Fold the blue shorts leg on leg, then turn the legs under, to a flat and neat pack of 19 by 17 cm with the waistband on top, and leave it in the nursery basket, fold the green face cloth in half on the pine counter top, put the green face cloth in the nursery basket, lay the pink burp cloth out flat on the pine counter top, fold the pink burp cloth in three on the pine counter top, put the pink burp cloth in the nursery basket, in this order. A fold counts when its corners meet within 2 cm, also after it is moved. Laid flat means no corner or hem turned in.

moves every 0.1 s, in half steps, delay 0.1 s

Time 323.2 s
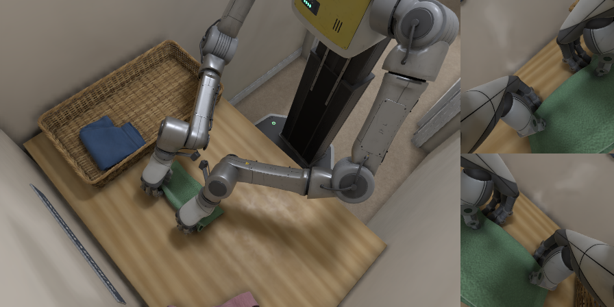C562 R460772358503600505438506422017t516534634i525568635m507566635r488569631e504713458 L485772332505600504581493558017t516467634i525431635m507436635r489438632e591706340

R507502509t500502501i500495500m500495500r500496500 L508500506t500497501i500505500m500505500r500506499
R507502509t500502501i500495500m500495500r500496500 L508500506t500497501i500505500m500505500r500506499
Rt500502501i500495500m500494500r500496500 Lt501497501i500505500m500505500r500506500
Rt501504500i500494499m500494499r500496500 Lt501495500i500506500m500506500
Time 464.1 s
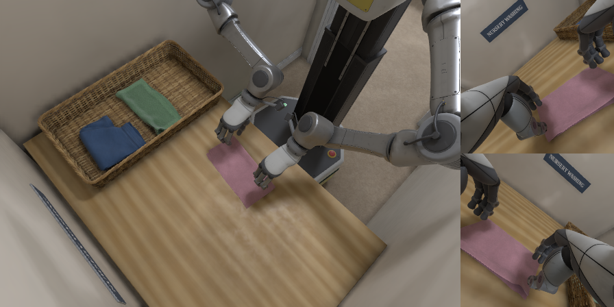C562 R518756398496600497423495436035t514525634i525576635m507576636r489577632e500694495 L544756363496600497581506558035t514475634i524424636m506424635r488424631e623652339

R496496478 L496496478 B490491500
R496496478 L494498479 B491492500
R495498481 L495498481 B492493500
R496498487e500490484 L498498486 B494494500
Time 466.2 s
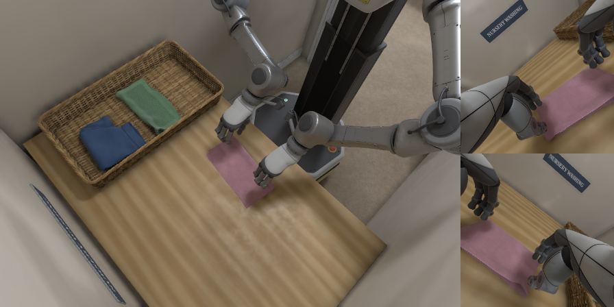C562 R518756398496600497423495436035t514525634i525576635m507576636r489577632e513703502 L544756364495600497581506558035t514475634i524424636m506424635r488424631e626650346

R498500501500494500500t500501500i500499500m500499500r500498500 L498500501500506500500t500497500i500501500m500501500
R496502499500490500500r500497500 L496500499500512500500m501500500r500503500
R493502498500486500500t501507499i500497499m500498499 L493502498498514499500t501492498i500504499m500502499
R491502496501484502500t500501500i500499500m500498500 L493502496498516499500t500498500i500502500m500501500r500501500
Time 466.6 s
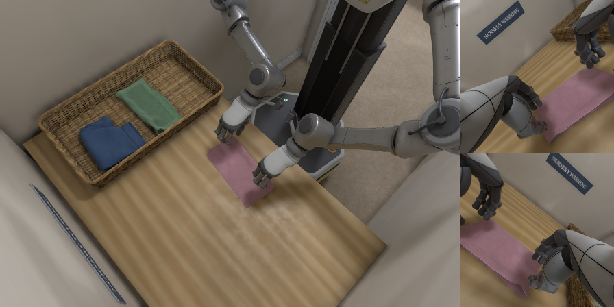C562 R518757398496600497426495433033t515526634i525575635m507575636r489574632e512702502 L543756363496600497584505554032t515472634i524425636m507425635r488425631e626650346

R491502496501482502500t500502500i500499500m500499500 L491502496500518500500t500497500i500502500r500501500
R491504496500482500500t500508498i499495499m500497499 L490502494500518500500t500491498i500505499m500502500
R490504494500480500500t500501500i500499500m500499500 L490504494500520500500t500502500i500501500m500502500
R488504495500478500500t500505499i500498500m500498500 L490504494498522499500
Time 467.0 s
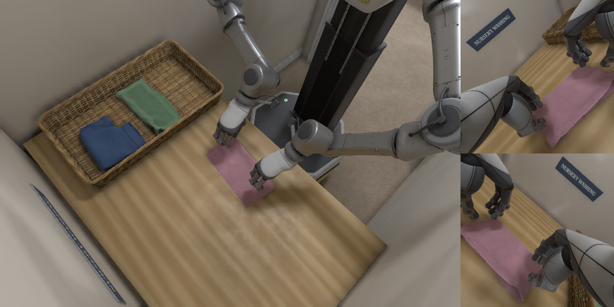C562 R516758396496600497436495423023t516533633i524571635m507573635r489574632e509700503 L541758362496600497591505542021t516465633i524429635m507427635r488427631e626650346

R488504495500478500500t499496501i500502501m500500501 L490504494498524499500
R490504494500478500500 L488504493500524500500e492498500
R488506493502476499500m500501500 L488506493500526500500e494504502
R487504491502474501500 L488506493499526498500
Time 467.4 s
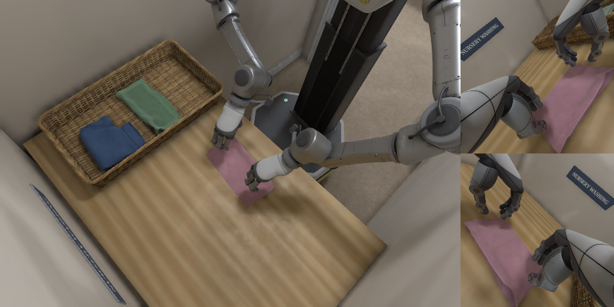C562 R513759394496600497450495414026t515530634i524573635m507572636r489574632e505697504 L538759360496600496597505525028t515471634i524428635m506427635r488427631e625649346

R488504493501474502500 L488504493499526498500
R488504493500474500500 L488504493498526501500
R486506494500474500500 L488504493498528501500
R486506494500474500500e477468486 L487506491499528498500
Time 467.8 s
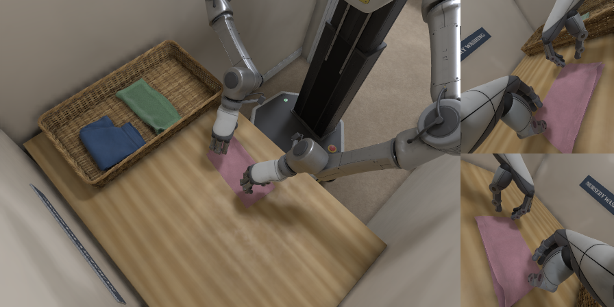C562 R510761392496600497467496406027t515529634i524573635m507573635r489574632e501693503 L536761358496600496600504506028t515472634i524428635m506427635r488427631e625651347

R488506493500474500500e478466481 L485506492499528498500
R487504491502474499500e482468480 L485506492500526500500
R488504493502474499500e485468477 L488506493498526501500
R488504493502474499500 L488504493498528499500
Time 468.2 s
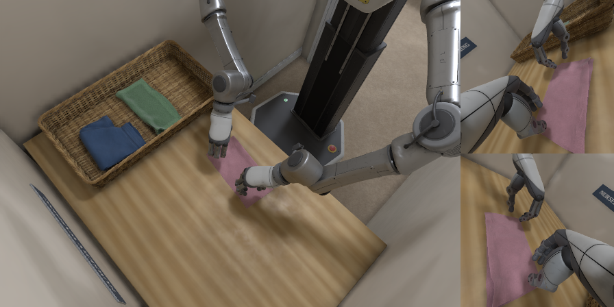C562 R508763390496600498486497401027t515529634i524573635m507573635r489574632e497686500 L533763355496600497599503485028t515472634i524428635m506427635r488427631e625656348

R488504493500474500500 L488504493499526498500
R488506493501474502500 L488504493500526500500
R488506493501476502500 L488504493498526501500
R490504493502476499500 L488504493498524499500
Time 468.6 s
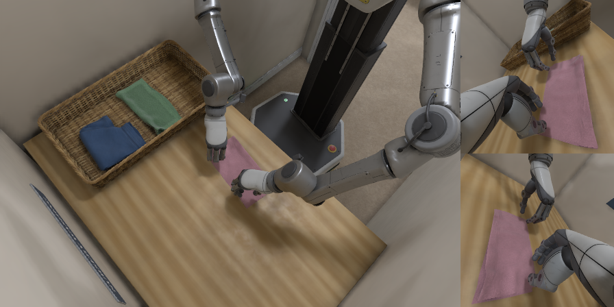C562 R505764388495600498506498400028t515529634i524573635m507573635r489574632e494679495 L530764353496600497594502466028t515472634i524428635m506427635r488427631e623661350

R490502494502478499500 L488504495499522498500
R490502494500478500500 L488504495499522498500
R491502496500480500500 L490504494498522499500
R491502496502482501500 L491502496498520501500
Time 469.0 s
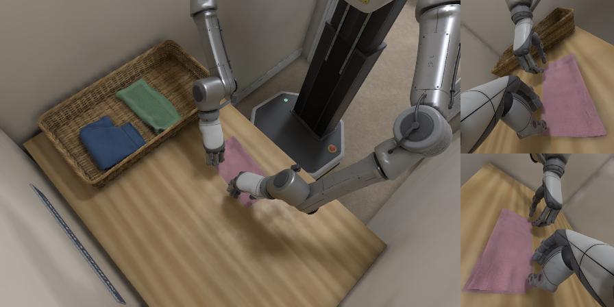C562 R503766386496600497522498403028t515529634i524573635m507573635r489574632e493670487 L527766351497600496587501450028t515472634i524428635m506427635r488427631e618664352

R491502496502482501500e519442433 L493502496498518501500
R493500496502484501500 L493504496499516498500
R497498497501486502500 L493502496499516498500
R502498501500488500500 L494500500500514500500
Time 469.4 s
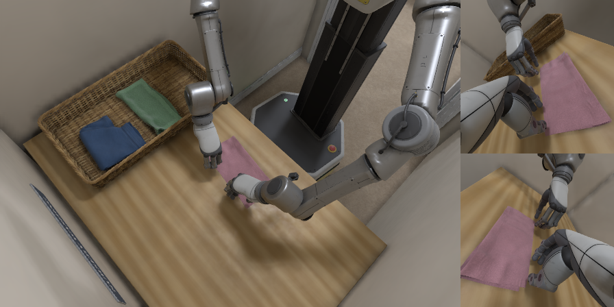C562 R500767383495600498534500406028t515529634i524573635m507573635r489574632e496660476 L525767350497600496579501439028t515472634i524428635m506427635r488427631e613667354

R502498508502492499500
hold
hold
R505498505
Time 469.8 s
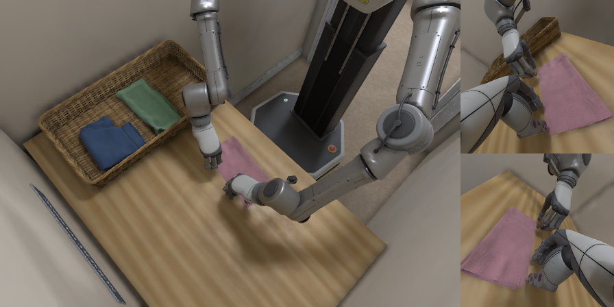C562 R499767384495600498539500408028t515529634i524573635m507573635r489574632e496662476 L525767350496600497576501435028t515472634i524428635m506427635r488427631e611668355

hold
hold
R504496507
R505494509e503496495
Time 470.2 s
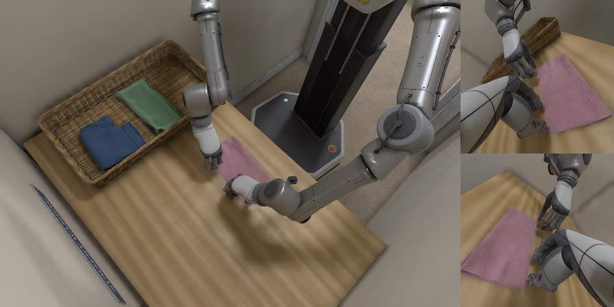C562 R500767384495600498539500408028t515529634i524573635m507573635r489574632e496662476 L525767349496600497576501435028t515472634i524428635m506427635r488427631e611668355

hold
R505494505
hold
hold
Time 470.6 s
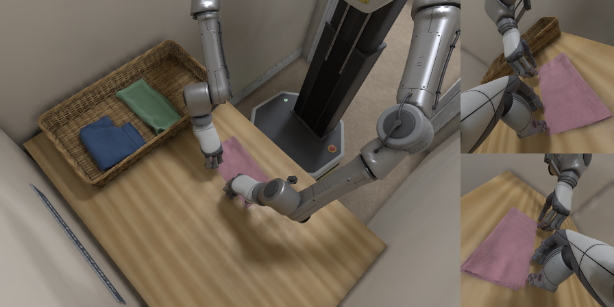C562 R500767384495600498539500408028t515529634i524573635m507573635r489574632e496660476 L525767350496600497576501435028t515472634i524428635m506427635r488427631e611668355

R502502506 L501502502
R502506506 L501506502498502499500
R503510503 L499512502
R503512503 L499512502500502500500
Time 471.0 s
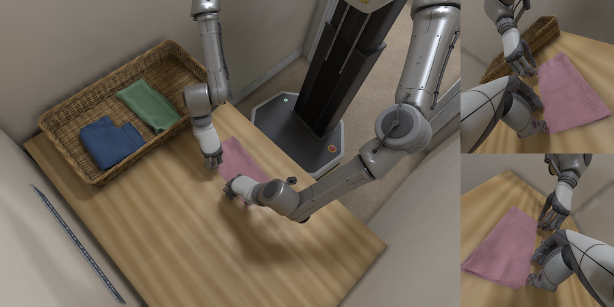C562 R500768384495600498539500408028t515529634i524573635m507573635r489574632e497662476 L525768349497600496576500435028t515472634i524428635m506427635r488427631e610669356

R503514503 L501514502
R503512503 L501514502500502500500
R503510503 L501512502
R504508505 L499508502498502501500
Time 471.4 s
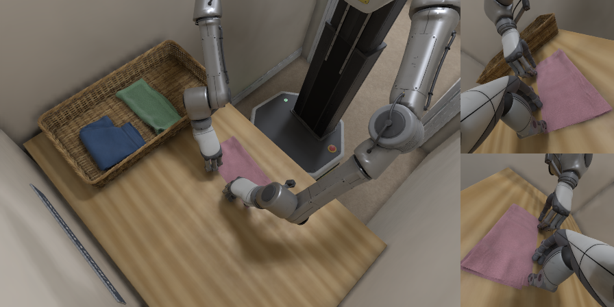C562 R500772384496600498539500408028t515529634i524573635m507573635r489574632e499666476 L524772349497600497575500434028t515472634i524428635m506427635r488427631e608672358

R502504506 L501504502
hold
Ri501500500 Li501498500
hold
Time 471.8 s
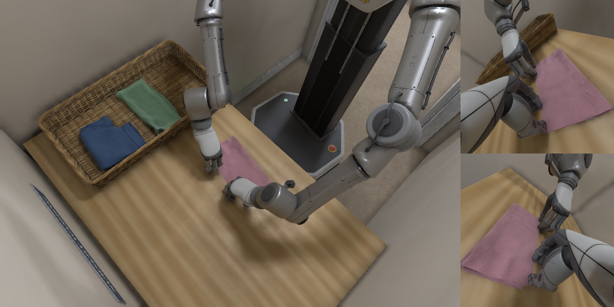C562 R500772384496600498539500408027t515529634i524573635m507573635r489574632e500668476 L524772349496600496574500433027t515472634i524428635m506427635r488427631e607673359

Rt500501500i501499500m500498500r500497500 L501502502t500499500i501500500m500501500r500501500
R503502503t501504500i500496500m500495500r500494500 L499502504t501496500i500502501m500505500r500504500
R506502498m500495500r500494500 L496502507r500504500
R505502496t501504500i500496500m500495500r500494500 L494502508t501496500i500503500m500505500r500504500
R505502496i500497501m500495500r500494500 L494504508t500497500i500503500m500505500r500504500
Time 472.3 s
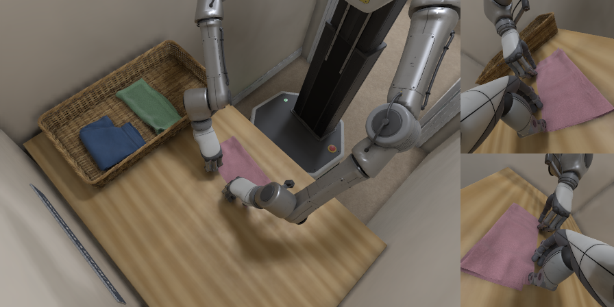C562 R500772383496600498539500408021t516532634i525569635m507569635r489568632e501669476 L524772350496600496575500433021t515469634i525431635m506431635r488430631e607673359

R507502496t500503501i500497501m500495500r500494500 L494502510t500497500i500503500m500505500r500504500
R505502496t501503501i500497501m500495500r500494499 L493502510t501496500i500502501m500505500r500504500
R505502496t501505500i500497501m500495500r500494499 L493504510t501495500i500502501m500505500r500504500
R507502496t501507499i500496500m500495500r500494500 L493504510t501495500i500502501m500505500r500504500
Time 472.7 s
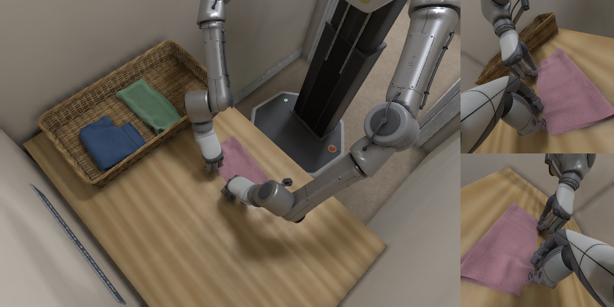C562 R501772381495600498539500408013t516534635i525563635m506563636r489561632e502670474 L522772351497600496575500433014t516467634i525436635m506437635r489435631e606673360

Rt501507500i500495500m500494500 Lt501494500i500503501m500505500r500504500
Rt501505500i501496500m500494500r500495500 Lt501493500i500503501m500505500r500504500
R503502503t501505500i500496501m500494500r500496500 Lt501493499i500504500m500505500r500505500
Rt501507500i500495500m500495500 Lt501493500i500505500m500505500r500505500
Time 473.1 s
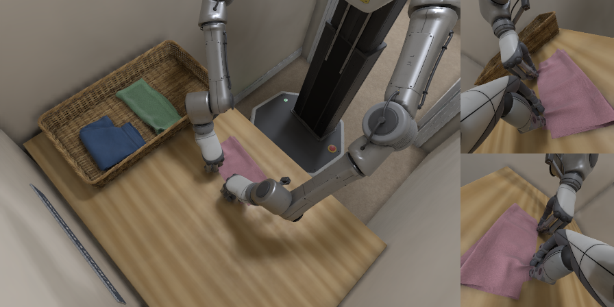C562 R501772380495600498539500408000t517540635i525557635m507556636r489555632e504670474 L521772352497600496575500433004t516463635i524441636m506444635r489440631e605673360

Ri500495499 Lt501494500i500505500m500504500r500505500
Rt501508498i499496499m500497499 Lt501494500i500505499r500505500
Rt502515495i498491497m500496498 Lt501492500
Rt503522491i497488495m499494496 Lt501493498m500502499
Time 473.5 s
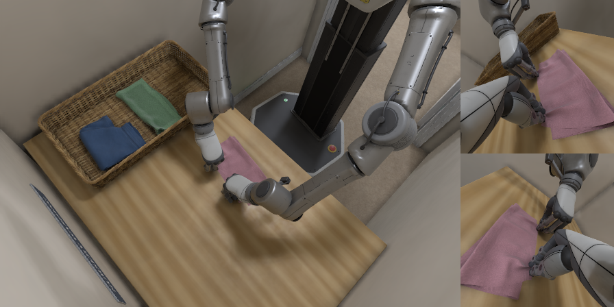C562 R501772380495600499539501408000t517542636i526555636m507552636r489552632e504670473 L521772352496600496575500433000t517458635i525447635m507448636r489446631e605673360

Rt503522492 Lt502486495i499506498m500504498
Rt502521492i496488495 Lt502480492i497510496m499506497
Rt502521492 Lt503478492i497510496
Rt502521492 Lt502479492m499506497
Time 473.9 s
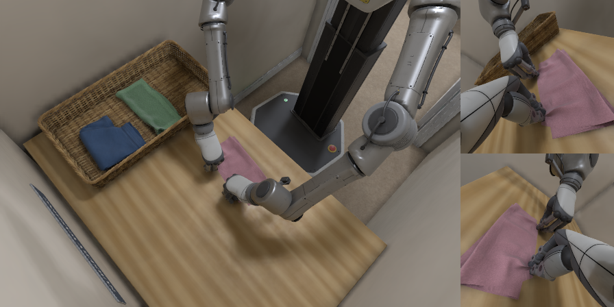C562 R501772380495600499539501408000t517544635i527554636m506550635r489552632e504670473 L521772351497600496575500433000t517456635i525448635m507448636r489448631e605673360

Rt502521492 Lt502479492
R504500505t502521492 L502500506t502479492
R504494505t502521492 L502496506t502479492
R505488505t502521492 L504490505t502479492
R506482507t502520492 L506482507t502479492
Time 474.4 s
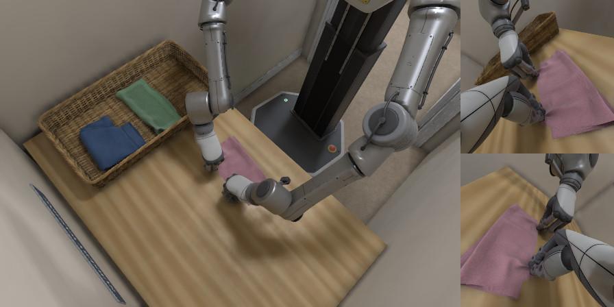C562 R501772380495600499539501408000t517544635i527554636m506550635r489552632e503670474 L521772351497600496575500433000t517455635i525448635m506449636r489448631e605673359

R508478508t502520492 L506478507t502479492
R509476510t502520492 L508478506t502479492
R508476508t502520492e491472496 L507478509t502479492m500505497
R509476510t502520492 L506478507t502479492
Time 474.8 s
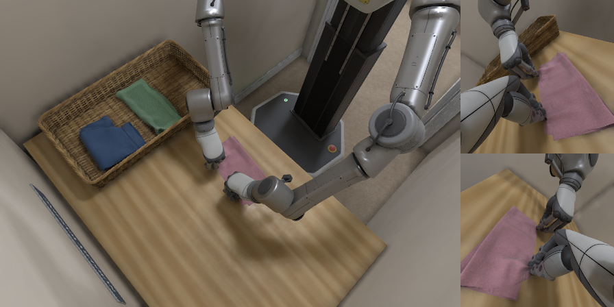C562 R502769381495600498539500408000t517544635i527554636m506550635r489552632e500665474 L522769352496600496575500433000t517455635i525448635m506449636r489448631e608670357

R509476510t502520492 L508478508t500498499i500501500m500498500r500498500
R511476511498500501500t502520492e488472501 L511478509i500498500m500496500r500496500
R516476514t502520492e483486513 L513476511499500502500r500497500
R519476517t502520492e476510534 L514476513
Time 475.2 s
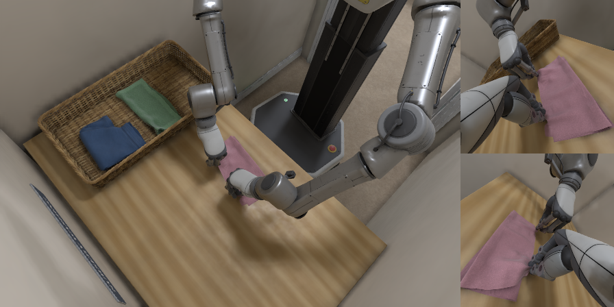C562 R503765382495600498539500408000t517544635i527554636m506550635r489552632e497657473 L524765353496600496575500433000t517457635i525447635m506447635r489446631e611665354

R520476519499500502500t502520492e474522542 L514476513499500502500
R520478519t502520492e480516534 L514476515t501495499
R521478517496500501500t502520492e485510527 L516478514499500502500t501496499
R521480515496500501500t502520492e487508522 L518480514
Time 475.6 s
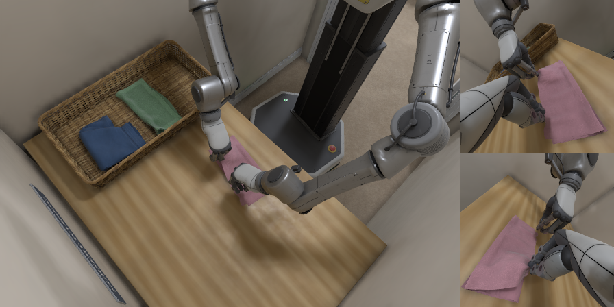C562 R507760384493600497539500408000t517544635i527554636m506550635r489552632e492659480 L526760356495600495575500433000t517457635i524447635m507445635r489445631e615661351

R521482517499500502500t502520492e489506522 L519482516499500502500i501498501
R521484517499500502500t502520492 L519480516t501497499
R519482517t502520492 L519482517499500502500
R522484519498500501500t502520492 L519482517t501497499
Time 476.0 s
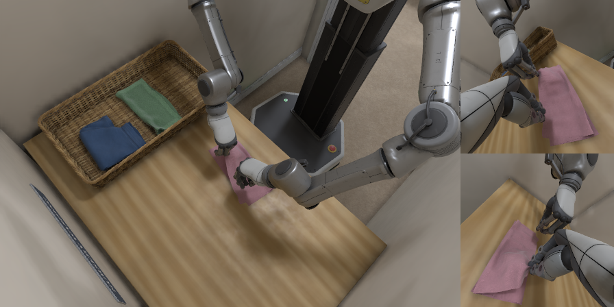C562 R510756387492600496539499408000t517544635i527554636m506550635r489552632e489661487 L530756358493600493575501433000t517457635i525446636m507445635r489445631e620657349

R522486519t502520492 L521486517
R521486517499500502500t502520492 L521486515499500502500t501496499i500500499
R521490517t502520492 L521490517
R521492517498500501500t502520492 L519492517
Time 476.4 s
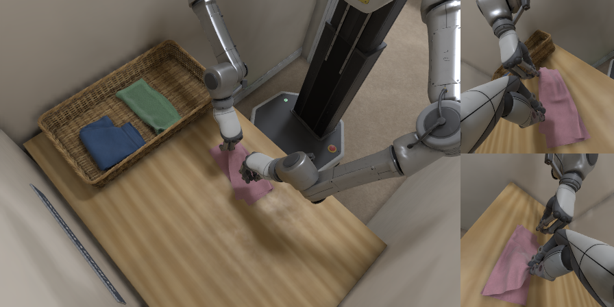C562 R514753390491599495538499408000t517544635i527554636m506550635r489552632e487664491 L534753361492599492575501433000t517456635i525446636m507445636r489445631e625653347

R519494517498500501500t502520492 L519494516t501497499
R517496516t502520492 L518494514499500502500i500498500
R516496514499500502500t502520492 L517494516
R518496514t502520492 L517496516i500498500
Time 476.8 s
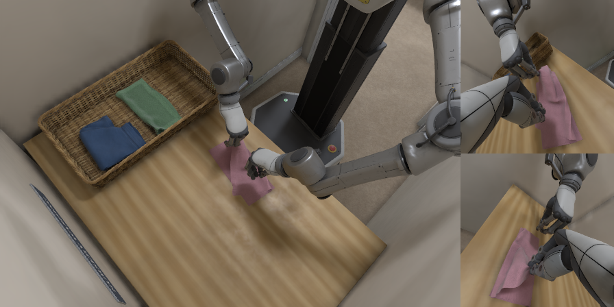C562 R518752393490599494538498408000t517544635i527554636m506550635r489552632e486667495 L538752364490599492575502434000t517457635i525447635m507445636r489445631e629652346

R518496514t502520492 L516496512
R514496515t502520492 L516496512
R514498513t502520492 L514496513498500501500
R511500511498500501500t502520492 L512498513
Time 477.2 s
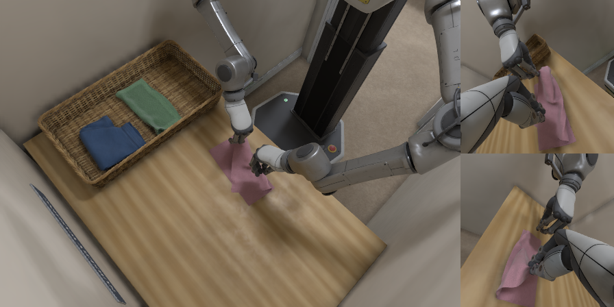C562 R522751395489599494538498408000t517544635i527554636m506550635r489552632e486669497 L541752366490599491575502433000t517457635i525447635m507445636r489445631e632650346

R509498510t502520492 L508498508
R504498507t502520492
Rt502520492 L501498504
Rt502520492 Li501498500
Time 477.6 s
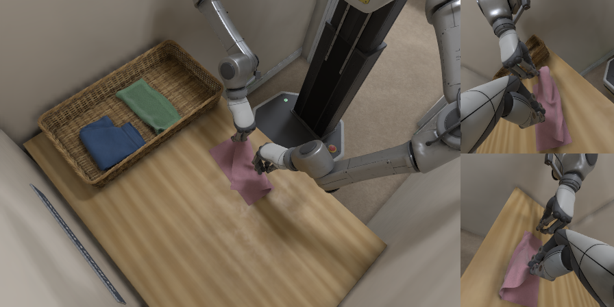C562 R523751396489599493538498408000t517544635i527554636m506550635r489552632e486671499 L543752368490599491575502434000t517457635i525447635m507445636r489445631e633650346

R501498502t502520492 Li501498500
Rt502520492 Lt501497499
R501498502t502520492 Li501497500
R500498500t502520492
Rt502520492
Rt502520492 Li500497500
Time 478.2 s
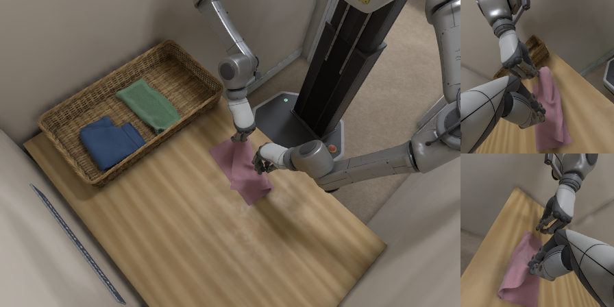C562 R523752396489599493538498408000t517544635i527554636m506550635r489552632e486671499 L543752368490599491575502433000t517457635i525447635m507445636r489445631e633650346

Rt502520492 Li500497500
Rt502520492
Rt502520492 Li501498500
Rt502520492 Lm500501499
Rt502520492 Li501497500
Rt502520492
Rt502520492
Rt502520492
Rt502520492
Rt502520492
Rt502520492 Li501497500
Rt502520492 Li501497500
Rt502520492
Rt502520492
Rt502520492
Rt502520492
Rt502520492
Rt502520492
Rt502520492
Rt502520492
Rt502520492
Rt502520492
Rt502520492
Rt502520492
Rt502520492
Rt502520492
Rt502520492
Rt502520492
Rt502520492
Rt502520492
Rt502520492
Rt502520492 L499498502t501498498i501494501
Rt502520492 L491498496502500499500t500502499i502490502m500495501r500495501
Rt502520492 L481498493505500496500t498511500i502485502m500487501r500491500
Rt502520492 L472500489507500496500t497516500i501482500m500487500r500487500
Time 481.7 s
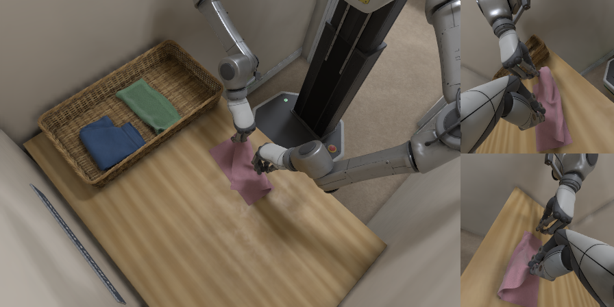C562 R523751396489599493538498408000t517544635i527554636m506550635r489552632e486671499 L542752367490599491575502433000t517457634i526445636m507445635r488444631e632650346

R499500502t502520492 L466500489507500496500i499491498m500487500r500491499
Rt502520492 L464502489507500496500t499506500i499492499r500491500
R501498504t502520492 L462504490507500496500r500494500
Rt502520492 L462506490507500496500
